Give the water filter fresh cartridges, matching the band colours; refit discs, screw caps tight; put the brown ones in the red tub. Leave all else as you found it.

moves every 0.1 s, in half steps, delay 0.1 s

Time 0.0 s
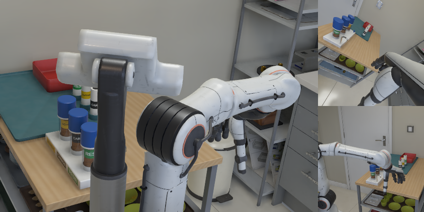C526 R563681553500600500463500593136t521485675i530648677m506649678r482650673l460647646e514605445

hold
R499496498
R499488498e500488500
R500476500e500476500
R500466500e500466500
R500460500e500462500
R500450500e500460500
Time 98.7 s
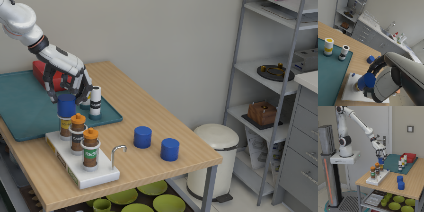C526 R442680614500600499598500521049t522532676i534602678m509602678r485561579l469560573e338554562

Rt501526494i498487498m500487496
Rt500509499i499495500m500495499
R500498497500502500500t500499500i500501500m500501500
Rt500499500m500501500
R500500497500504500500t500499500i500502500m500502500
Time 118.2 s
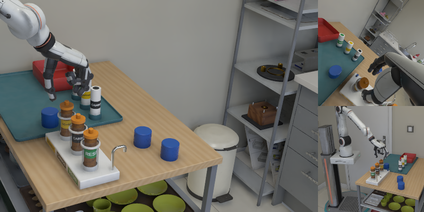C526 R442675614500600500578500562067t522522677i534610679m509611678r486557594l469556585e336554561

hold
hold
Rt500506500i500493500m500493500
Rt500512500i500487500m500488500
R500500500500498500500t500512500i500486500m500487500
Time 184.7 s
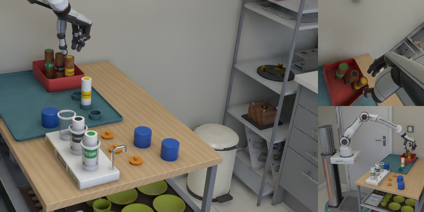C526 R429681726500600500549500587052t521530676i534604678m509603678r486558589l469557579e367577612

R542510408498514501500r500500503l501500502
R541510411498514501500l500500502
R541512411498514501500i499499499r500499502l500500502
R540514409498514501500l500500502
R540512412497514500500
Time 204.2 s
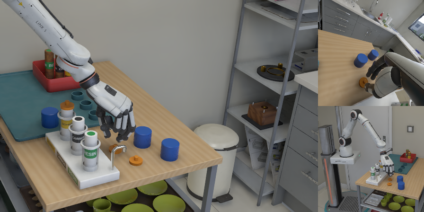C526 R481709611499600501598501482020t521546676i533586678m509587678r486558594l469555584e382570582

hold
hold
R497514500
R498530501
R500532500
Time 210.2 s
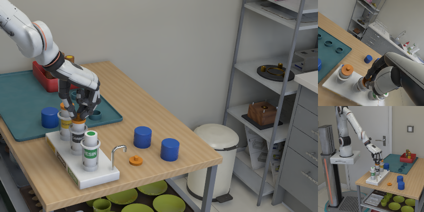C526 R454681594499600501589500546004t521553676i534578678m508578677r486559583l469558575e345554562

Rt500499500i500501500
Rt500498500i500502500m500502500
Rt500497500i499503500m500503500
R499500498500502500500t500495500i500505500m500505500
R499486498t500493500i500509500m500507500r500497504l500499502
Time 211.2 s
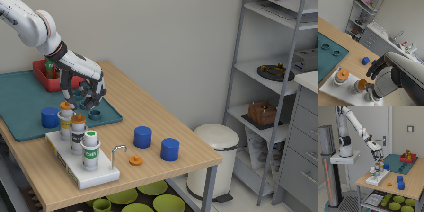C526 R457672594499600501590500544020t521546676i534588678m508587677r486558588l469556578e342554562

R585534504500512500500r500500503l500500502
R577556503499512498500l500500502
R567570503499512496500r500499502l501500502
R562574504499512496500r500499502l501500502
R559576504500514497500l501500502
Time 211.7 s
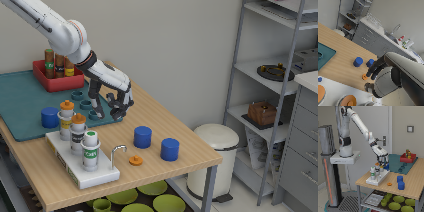C526 R478682595498600500594502534019t522546676i534587678m508587677r486558593l469556582e365559566

R558574505499512496500l500500502
R557574504499510496500
R557570504499510496500
R547558504501510494500
R534542504
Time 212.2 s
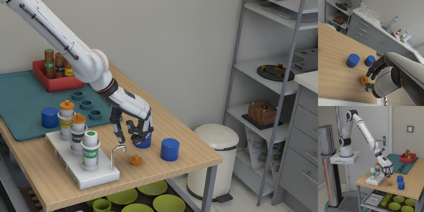C526 R495704595498600500597502524019t522546676i534587678m508587677r486557594l469556584e388571570

R518524501499504496500
hold
R498496501500500497500
hold
hold
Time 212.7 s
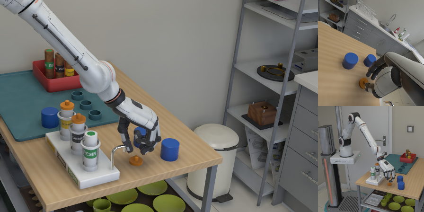C526 R500710596499600500598501521019t522546676i534587678m508587677r486557594l469556584e393575571

hold
hold
hold
R497496500
hold
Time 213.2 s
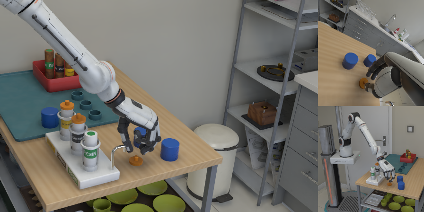C526 R500710596500600500598500521019t522546676i534587678m508587677r486557594l469556584e393575571

hold
hold
R497516500
R497532500
R498534501
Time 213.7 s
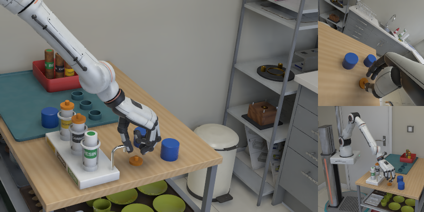C526 R500711596500600500598500521019t522546676i534587678m508587677r486557594l469556584e394576571

R498522501
R497510500
hold
hold
hold
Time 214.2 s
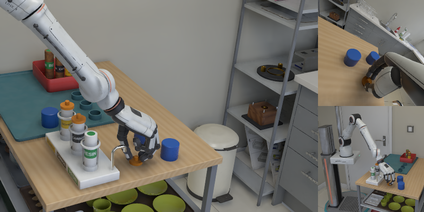C526 R500717596499600500598501521019t522546676i534587678m508587677r486557594l469556584e397578572

Rt500504500i500496500m501496500
hold
R497498500502498499500i500496500m500496500
Rt500503500i500495500m500496500
R499498498500498500500t500503500m500496500
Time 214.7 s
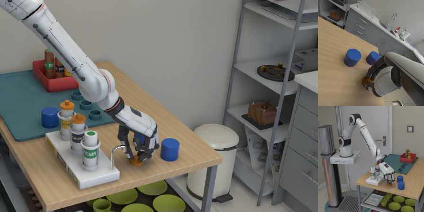C526 R500717596500600500598500521012t522550676i534583678m509583677r486557594l469556584e397578572

Rt500503500
R499498498502498499500t500503499r500500499
R497498500t500506498i499497499m500498499r500500496l501500497
R497496500l501501496
R497490500500504500500t500506499i499496499m499497499r500500496
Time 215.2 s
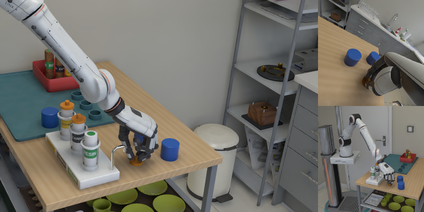C526 R500717596499600500597501522006t522553676i534579678m509580678r486557593l469556584e397578571

R499480498r500500496l501501496
R497466500r500500496
R493440495t501507498m500497499r500501496l501501497
R485416491497498500500i500495499m500496499r500501496l500501497
R474402483500496500500i500496499r500501496l500501497
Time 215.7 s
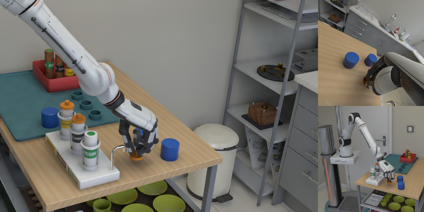C526 R499709596500600501598500521004t522554676i533579678m508579677r486557586l470557578e392575571

R463400476500494500500t500505499r500501496l500501497
R454404468498494501500t500504499i499498499m500498499l500501497
R443414464500494503500t500503499i499499499m500499499r499502499l500500499
R432428457t500502499r499501502l500499502
R422438450500494503500i500499500r500500504l501498504
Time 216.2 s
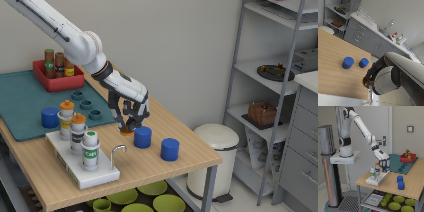C526 R489684589501600500597499525003t522554676i534578678m508579678r486559581l469559573e372562565

R416450446500494503500r500499504l501498504
R419460447500494503500t500506498i499497499m500497499r500500501l501499501
R431476455t500507498r500501497l500501498
R449486469t500506499
R474494483499498506500r500501496l500501497
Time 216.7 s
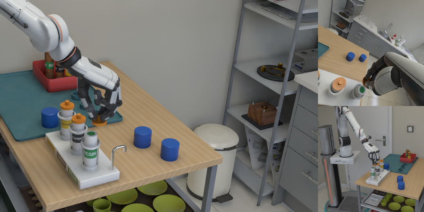C526 R469671575502600500596498529003t522554676i533578678m508579677r486559585l469557576e348555561

Rt500506498i499497499r499501497l500501498
Rt499505498i500497499r499502498
Rt499503499i500498499m500498499r500501500l501500500
Rr500500502l501499502
R497500500
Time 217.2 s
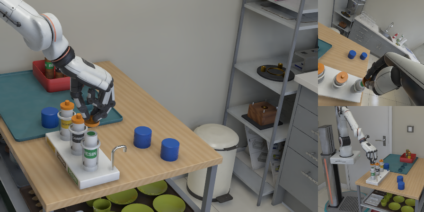C526 R466670573500600500596500530003t522554676i534578678m508579678r485561581l469559573e346555561

R502512503498500507500t500505499
R511532507495500519500
R513542507493500526500
R511536504493500523500
R503520500496500514500t499503499r500499501l501500501
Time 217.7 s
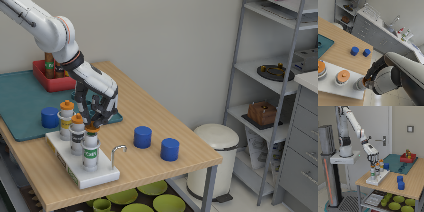C526 R467676574487599497595513529003t522554677i534578678m508579678r486560583l469558575e355556561

R492508496t499502499m500498500r500499502l501499502
R488500497502500493500t499501499i499499500r500499503l501499503
R489502499505500483500r500499503
R489506499507500477500i500499500l501500502
R492506499507500477500t500504499m500498499
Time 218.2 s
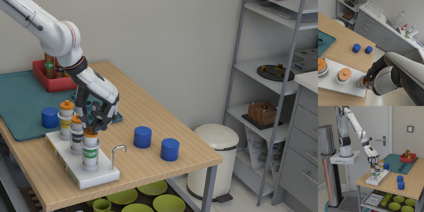C526 R466680574486599496594514530004t521553676i533578678m508579678r486559586l470557578e357556561

R493504498503500482500t500505499i500498500r500500499l500500499
hold
R499502498502500499500t500503499i499498499r500501498
hold
Rt500502499m500499499r500500501
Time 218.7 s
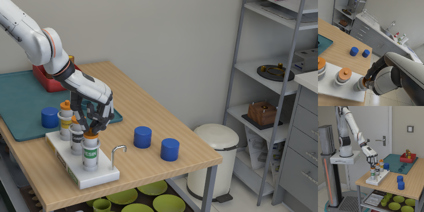C526 R465681573499600500595501530003t521554676i534578678m508579678r486558586l469557578e352555561

Ri500499500l501500501
Rt500501500r500500501
Rt500500501i500499500m500500501r500500499l500500499
R498500501500498500500t500499500i500501500m500501500l500500499
Rt500499500i500502500m500502500r500500499
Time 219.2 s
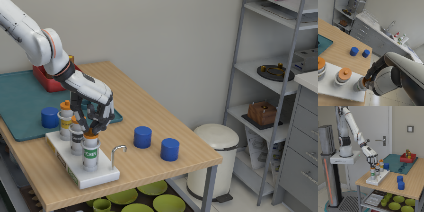C526 R465681573499600500595501530004t521553677i534578678m508579678r486559586l469557578e352555561

Rt500498500i500503500m500503500
Rt500497500i500503500m500503500
R499488498t500491500i500510500m500509500r500500503l500500502
R499468498500502500500t500486500i500515500m500513500l501499505
R512452508500500500500t500483500i500518500m500517500l501499506
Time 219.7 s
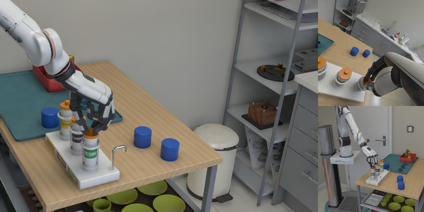C526 R465680573499600500595501531014t521549677i534583678m508584678r486558586l469557578e352555561

R536448523500496500500t500482500i500518500m500517500r500500503l501499504
R560464534500494500500t500482500i500517500m500517500l500500502
R578490543500492500500t500486500i500514500m500514500r500500503l500500501
R587514548500492500500r499500503l500500501
R584528548502494499500
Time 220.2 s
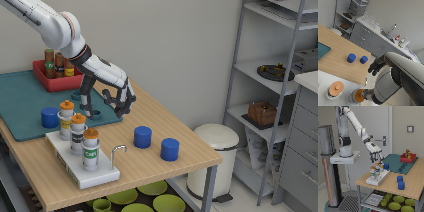C526 R478671580499600500594501534068t521522677i534611678m509611678r486558591l469556584e358557562

R580538546502494496500r500499502
R576544544502492496500
R572550542502492496500l501500500
R572554542502494496500
R572554542502494496500
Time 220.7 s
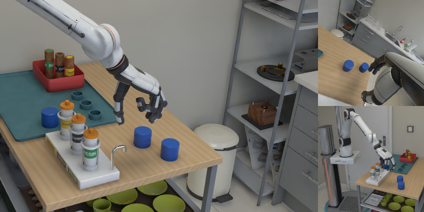C526 R500682593498600499591502541075t521518677i534614678m509614678r486557594l469555584e382567566

R572554542502494496500
R572554542501494494500
R571552541501494494500
R560544534503496495500
R547534527503496495500
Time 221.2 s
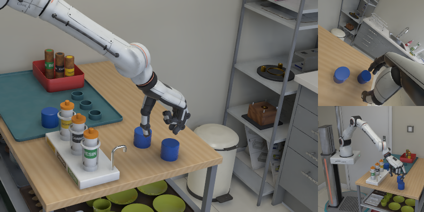C526 R520697604498600499589503546075t521518677i534614678m509614678r486557594l470555585e403585571

R526520517
R509506508
hold
hold
hold
